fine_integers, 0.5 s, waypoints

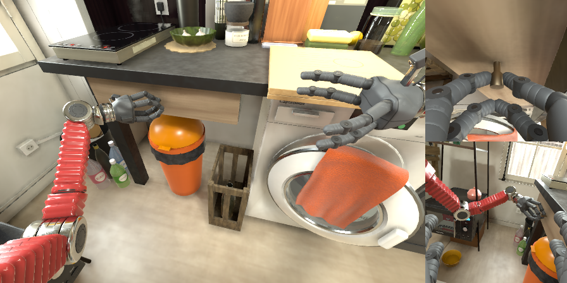R 537 -94 917, -15 98 -13, 97 17 18, 126, tips 18 -74 147, 18 74 147, -18 74 147, -18 -74 147. L 724 350 751, 73 -66 -18, 0 -26 97, 8, tips 18 13 146, 18 -12 146, -18 -6 146, -18 4 146. Camera 208 20 1090, 73 18 -66, 24 -97 0
53702,-9446,91729,-10806,-15067,-11648,12610,1842,-7382,14668,1842,7363,14674,-1842,7363,14674,-1842,-7363,14674,72436,34980,75084,17172,5682,7451,824,1815,1253,14581,1842,-1171,14586,-1842,-594,14571,-1842,352,14617

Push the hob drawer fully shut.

53724,-9439,91746,-10810,-15066,-11639,12610,1842,-7381,14668,1842,7362,14674,-1842,7362,14674,-1842,-7362,14674,71634,35404,75157,17165,5705,7453,1335,1806,1597,14534,1842,-1466,14582,-1842,-925,14577,-1842,663,14631
